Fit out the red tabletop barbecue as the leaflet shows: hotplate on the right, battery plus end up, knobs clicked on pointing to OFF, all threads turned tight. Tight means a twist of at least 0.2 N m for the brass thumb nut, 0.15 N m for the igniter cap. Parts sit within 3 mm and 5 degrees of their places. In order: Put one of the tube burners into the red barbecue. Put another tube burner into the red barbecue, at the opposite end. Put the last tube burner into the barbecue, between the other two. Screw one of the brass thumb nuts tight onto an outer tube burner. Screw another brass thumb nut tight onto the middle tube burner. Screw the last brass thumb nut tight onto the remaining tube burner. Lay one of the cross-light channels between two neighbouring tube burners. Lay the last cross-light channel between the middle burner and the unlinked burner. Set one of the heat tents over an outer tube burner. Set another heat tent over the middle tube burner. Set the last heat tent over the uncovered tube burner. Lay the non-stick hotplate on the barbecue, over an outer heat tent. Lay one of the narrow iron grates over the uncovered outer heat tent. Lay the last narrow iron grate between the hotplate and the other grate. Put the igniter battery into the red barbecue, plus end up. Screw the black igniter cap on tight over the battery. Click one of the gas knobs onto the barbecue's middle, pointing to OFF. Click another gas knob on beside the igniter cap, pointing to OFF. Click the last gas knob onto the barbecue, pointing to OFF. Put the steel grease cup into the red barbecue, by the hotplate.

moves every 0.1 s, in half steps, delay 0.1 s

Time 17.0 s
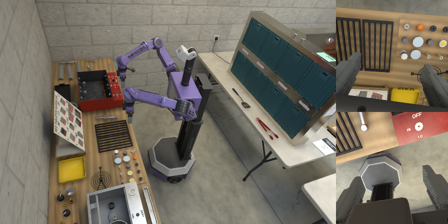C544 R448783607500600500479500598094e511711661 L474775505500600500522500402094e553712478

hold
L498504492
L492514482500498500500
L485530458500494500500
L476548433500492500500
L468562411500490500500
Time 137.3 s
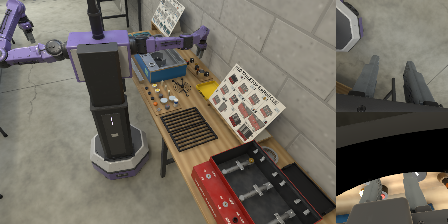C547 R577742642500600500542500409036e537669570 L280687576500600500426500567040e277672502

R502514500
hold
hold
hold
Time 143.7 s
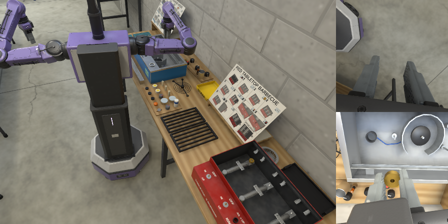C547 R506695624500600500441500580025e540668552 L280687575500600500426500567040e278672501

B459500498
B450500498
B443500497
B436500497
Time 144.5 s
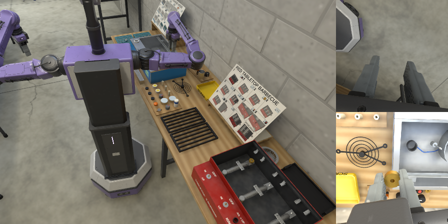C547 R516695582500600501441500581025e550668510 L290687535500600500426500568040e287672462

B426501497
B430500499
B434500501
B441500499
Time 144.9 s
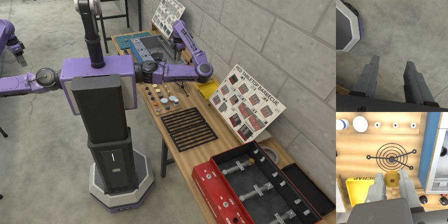C547 R524695553500600501442499581025e556668480 L297687508500600500427500568040e293672434

B448500497
B457500499
R500502504498500500500 B467500499
B478500499
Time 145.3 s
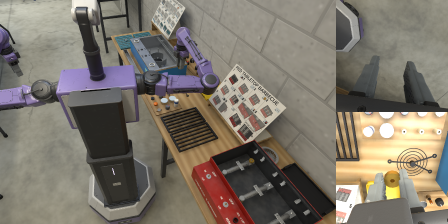C547 R528695531500600501442499582025e561668459 L301687487500600501427500569040e297672414

B488500500
B492500495
B488500481
B477501462
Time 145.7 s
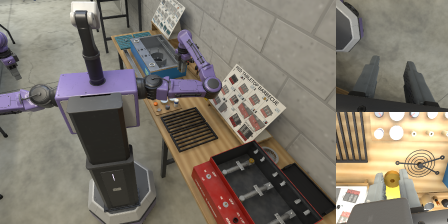C547 R530695525500600500443500582025e562668452 L303687481500600501428500569040e298672408

R505498493 L504496497 B466502445
B458503434
R503498490 B453503429
B452503428
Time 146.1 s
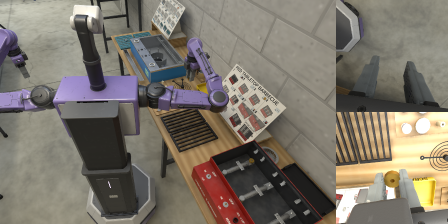C547 R545695499500600500454500589025e567668423 L314687487500600500437500578040e299672414

B456503433
R498498500 L498502502 B462502441
L500502502 B471501457
R499500506 B483501475
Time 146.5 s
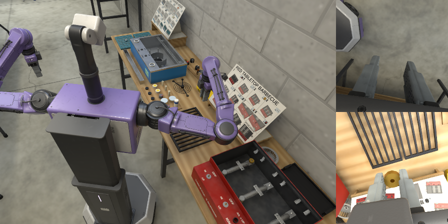C547 R559695458500600500472500596025e566668380 L330687490500600500453500588040e302672422

L496502503
R497500512 L495504505
hold
R500500502
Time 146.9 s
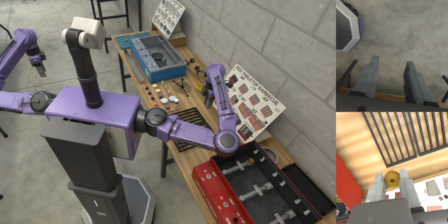C547 R561695449500600500476500597025e565668370 L334687490500600500457500590040e303672423

hold
hold
R500500500
hold
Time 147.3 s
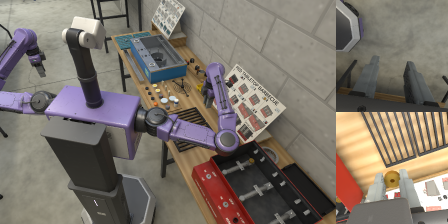C547 R561695449500600500476500597025e565668370 L334687490500600500457500590040e303672423

hold
hold
R507490493500502500500
R516484482500508500500
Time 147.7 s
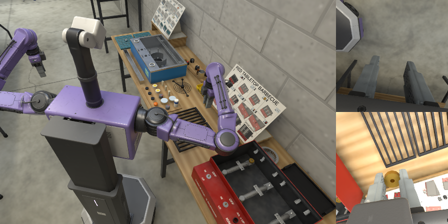C547 R561695449500600500476500597025e565668370 L334687490500600500457500590040e303672423

R540484456500520500500
R561494429500530500500
R578502409500538500500
R584506401500542500500
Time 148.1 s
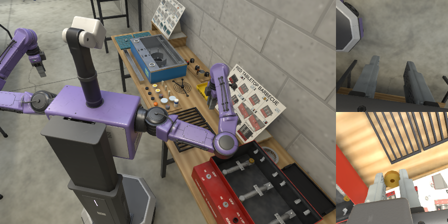C547 R567693443500600500485500599025e563668365 L334687491500600500457500590040e303672423

R589506400500544500500
R589506400498544500500
R589506400498544500500
R587508400498542500500e465496455
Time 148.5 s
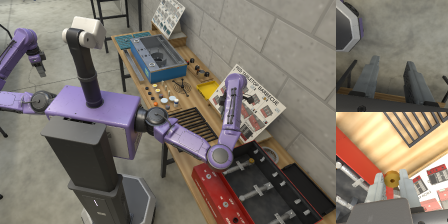C547 R582694426500600501511499599025e556670352 L334687490500600500457500590040e303672423

R589508400500542500500e468494462
R589506400500544498500e475496471
R589506400498544498500
R588506402498544498500
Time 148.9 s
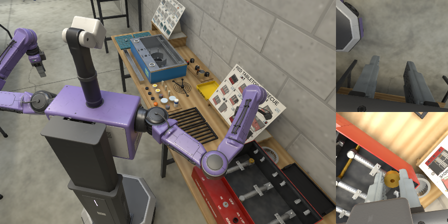C547 R597695409499600501536500593025e550669345 L334687490500600500457500590040e303672423

R589506400498542500500
R589506400500544498500
R589506400500544498500e507494507
R588506402500544498500e512490514
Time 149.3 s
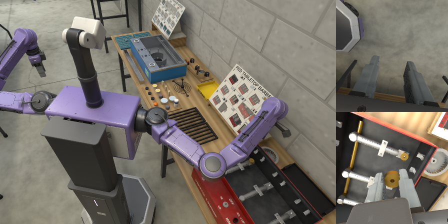C547 R612696391499600500559500581025e549670344 L334687490500600500457500590040e303672423

R588506402498542498500e521490523
R588504402498542498500e530496534
R590504402498542498500e538498549
R588508406498542498500
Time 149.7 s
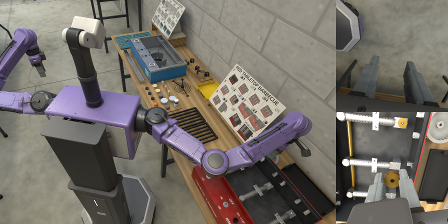C547 R628697374499600501578500563025e552668348 L334687490500600500457500590040e303672423

R572522422498536498500
R553536442498528498500
R530538467
R516530486
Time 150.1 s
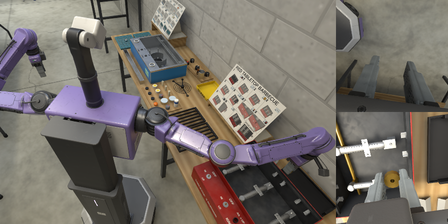C547 R640701359499600501590500544025e560667358 L334687490500600500457500590040e303672423

R506516499
hold
hold
hold
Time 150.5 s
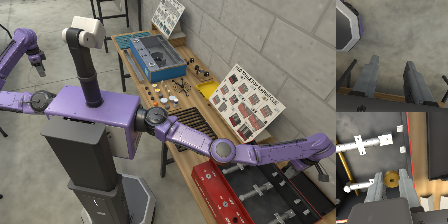C547 R642705357500600500591500542025e560668359 L334687490500600500457500590040e303672423

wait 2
R498486502
R496482503
R490512513
R483560520
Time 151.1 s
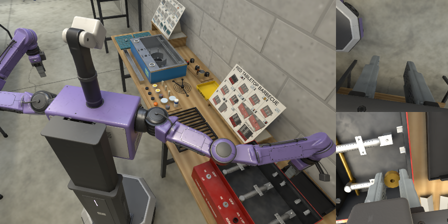C547 R642703358500600500591499542025e560667359 L334687490500600500457500590040e303672423

R481600526e474552463
R479614526e476556467
R483606522
R488590517
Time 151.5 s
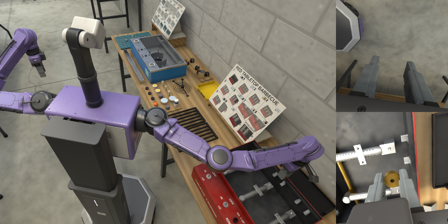C547 R639716361500600500591500542025e557674354 L334687490500600500457500590040e303672423

R493562509
R498538504
R500518500
hold
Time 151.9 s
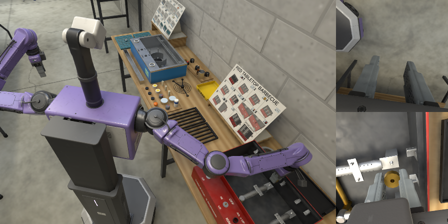C547 R638729364500600500591500542025e555679352 L334687490500600500457500590040e303672423

hold
hold
R498512500
R498526500
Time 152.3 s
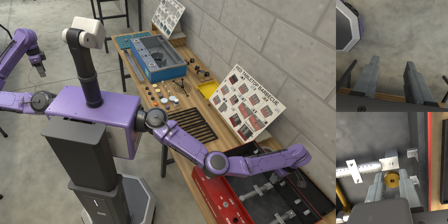C547 R638730363500600500591500542025e555679352 L334687490500600500457500590040e303672423

R498542500
R500548500
R500544500
R500534500e500516504
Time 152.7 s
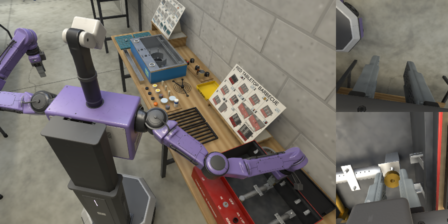C547 R638737363500600500591500542025e554681352 L334687490500600500457500590040e303672423

R500522502e500514504
R500514500
R500508500
hold
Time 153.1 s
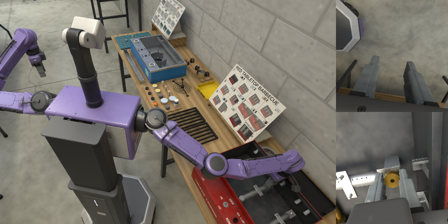C547 R638741364500600500591500542025e554683353 L334687490500600500457500590040e303672423

hold
R500500500500548500500
R500500500500594500500e500488496
R500500500500630500500
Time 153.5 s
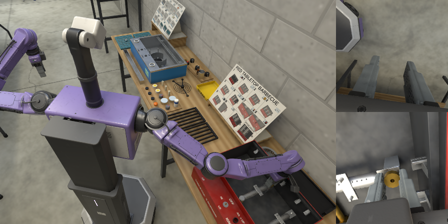C547 R638742364500600500596500529025e554683353 L334687490500600500457500590040e303672423

R500500500500636500500e500486496
R498500500500638500500
R498500500500638500500e498488496
R498500500500638502500
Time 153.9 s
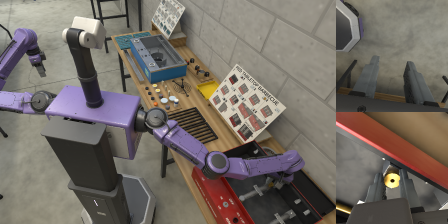C547 R638742364501600500587499451025e555680352 L334687490500600500457500590040e303672423

R498500500502638502500
R496500500502638502500e504482500
R496500500502638500500
R496500502502638500500e498486496
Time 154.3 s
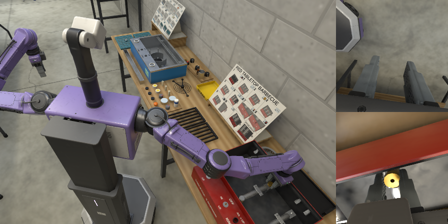C547 R638742363501600500522500403025e555677352 L334687490500600500457500590040e303672423

R496500502502638500500
R496500502502638502500
R496500502502638502500e504482502
R496500502502638502500
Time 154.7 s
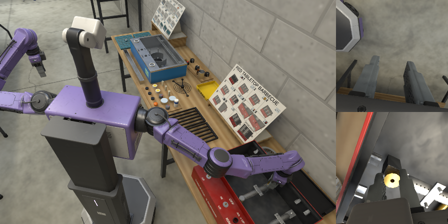C547 R638742363501600500443500418025e555674352 L334687490500600500457500590040e303672423

R498500504502638500500
R498500504502638500500e502478502
R498500504502640500500
R498500504502638500500
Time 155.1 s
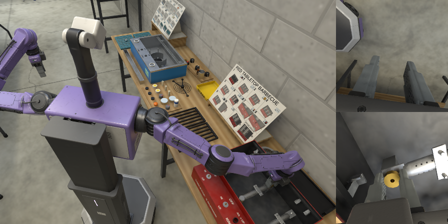C547 R638742363501600500401501486025e556670352 L334687490500600500457500590040e303672423

R498500504502630500500e505480505
R500500504502592500500
hold
hold
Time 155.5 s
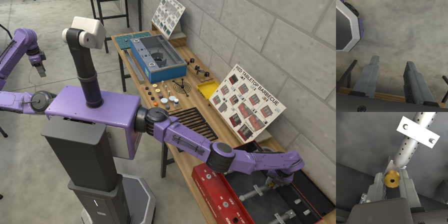C547 R638742363501600500415501553025e556667353 L334687490500600500457500590040e303672423

R500500504500502500500
hold
hold
hold
R500500504502498500510
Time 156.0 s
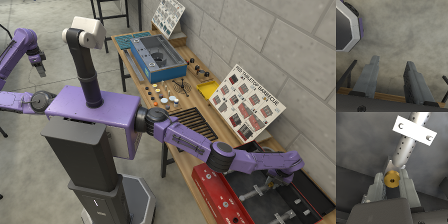C547 R638742363501600499417501556025e557666353 L334687490500600500457500590040e303672423

R500500504502498500507
hold
hold
R500500498500492500500
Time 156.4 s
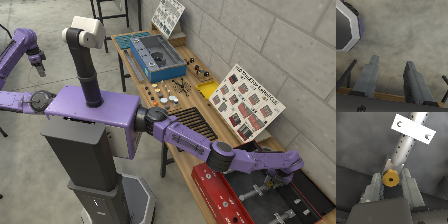C547 R638742364501600500417500555032e557666353 L334687490500600500457500590040e303672423

R500500500500454500500
R500500500500410500500
R500498500500378500500e497522496
R500498500498366500500
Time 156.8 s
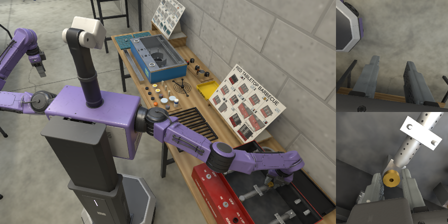C547 R638742364500600500406500535032e557667353 L334687490500600500457500590040e303672423

R500500500498364500500
R500500500498362500500e498524498
R500500500500364500500
R500500500500364500500
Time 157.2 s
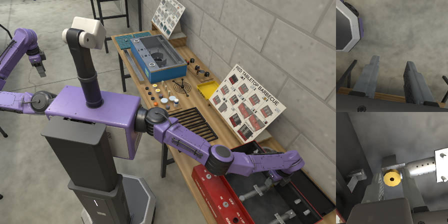C547 R638742364500600500410500457032e556671352 L334687490500600500457500590040e303672423

R498500498500364500500e496524498
R500500500500362500500
R500500500500362500500
R500500500498362500500e500520502
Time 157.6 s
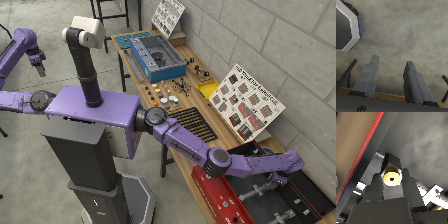C547 R638742363500600501470501405032e555675352 L334687490500600500457500590040e303672423

R500500500498364500500
R500500500498364500500
R500500500500364500500e496518502
R500500500500362500500
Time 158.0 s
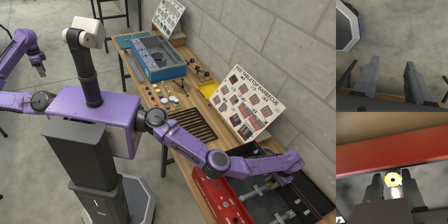C547 R638742364500600500550500413032e555678352 L334687490500600500457500590040e303672423

R500500500500362500500e498524504
R500500500498364500500
R500500500500364500500
R500500500500364500500e496516503
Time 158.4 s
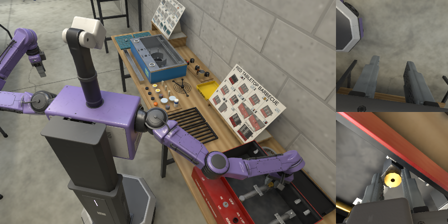C547 R638742363500600500598500478032e555682353 L334687490500600500457500590040e303672423

R500500500500362498500
R500500500500362498500
R500500500500362498500e496516502
R500500500500364500500
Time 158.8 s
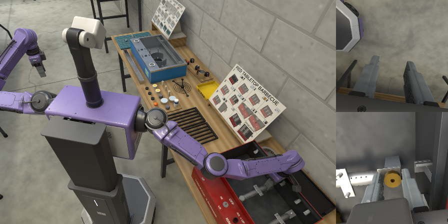C547 R638742363500600500582500557032e554684353 L334687490500600500457500590040e303672423

R500500500498364500500e499518506
R500500500498364500500
R500500500500364500500
R500500500500370500500e499512506
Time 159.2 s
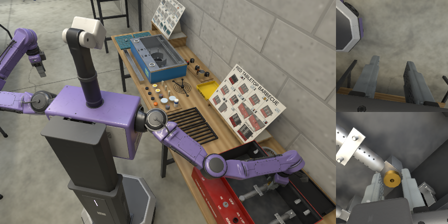C547 R638742364500600500515500599032e554686354 L334687490500600500457500590040e303672423

R500500500500408500500
hold
hold
hold
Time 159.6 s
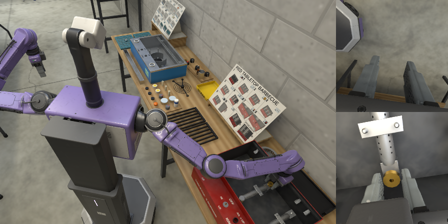C547 R638742364500600500456500590032e554688355 L334687490500600500457500590040e303672423

hold
R500498500500500500489
hold
hold
hold
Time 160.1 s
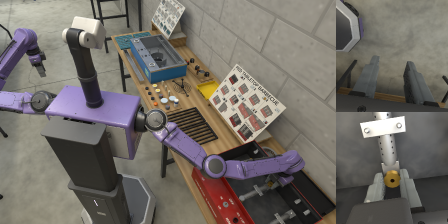C547 R638742363500600500456500590026e554688355 L334687490500600500457500590040e303672423

R500498502500524500500
R500498502500568500500
R500498502500608500500e498490496
R500498502500630500500
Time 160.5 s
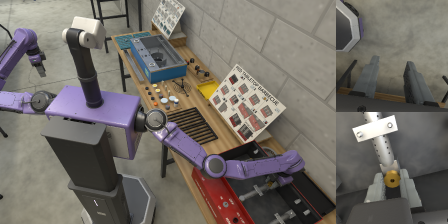C547 R638742363500600500476500597026e554687354 L334687490500600500457500590040e303672423

R500498502500636500500e498494498
R500498502500636498500
R500498500500636498500
R500498500502636500500e500488496
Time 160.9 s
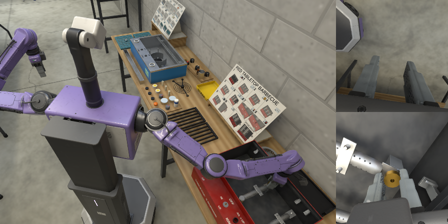C547 R638742363500600500554500584026e554686354 L334687490500600500457500590040e303672423

R500498500502636500500
R500498500502636500500
R500498500500636500500e500486496
R500498500500636500500
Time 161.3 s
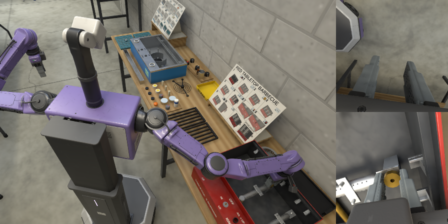C547 R638742364500600500598500519026e554683353 L334687490500600500457500590040e303672423

R498498500500638500500
R498498500500636500500e502484496
R498498500500636500500
R498498500502636500500
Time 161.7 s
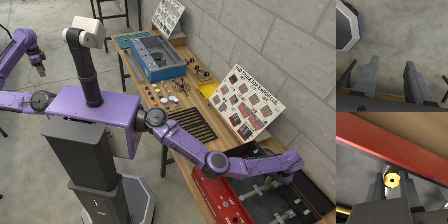C547 R638742363501600500581499441026e555680352 L334687490500600500457500590040e303672423

R498498502502638500500e502484498
R498498502502636502500
R498498502502636502500
R498498502502636502500e504484502
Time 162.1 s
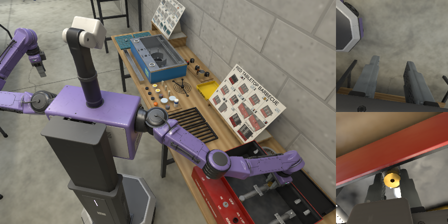C547 R638742363501600500512500401026e555677352 L334687490500600500457500590040e303672423

R498498502500636500500
R498498502500636500500
R498498502500636500500e502478500
R498498502502636500500
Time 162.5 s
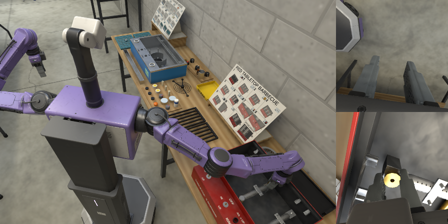C547 R638742363500600500436500423026e555674352 L334687490500600500457500590040e303672423

R498498502502636500500
R500498502502636500500e503478504
R500498500500638500500
R500498500500638500500e503482504
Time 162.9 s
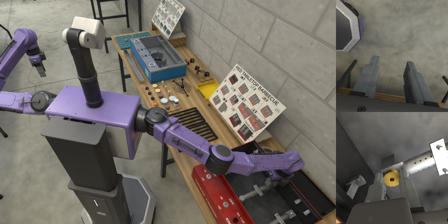C547 R638742364500600500400500494025e556670353 L334687490500600500457500590040e303672423

R498498500500612500500
R498498500500568500500
hold
hold
